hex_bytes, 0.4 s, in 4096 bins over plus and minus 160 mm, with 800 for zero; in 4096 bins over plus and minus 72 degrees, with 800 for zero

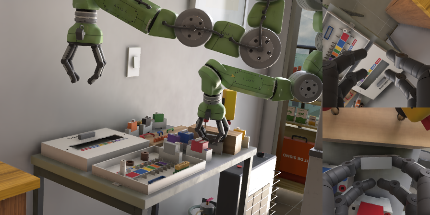R 210 416 1493, 10 96 26, 93 0 -38, 39, tips 18 -27 146, 18 28 146, -18 8 141, -18 -9 141. L -199 186 1188, 1 100 0, -100 1 4, 29, tips 18 23 146, 18 -22 146, -18 -22 146, -18 22 146. Base. Camera 1313, 2 21 98, 100 -8 0

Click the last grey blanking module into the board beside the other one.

84C7FF6E9800800800CE0800800800800800800800800800800800800800800800800800800C48800800800800800800800800800800800800800800800
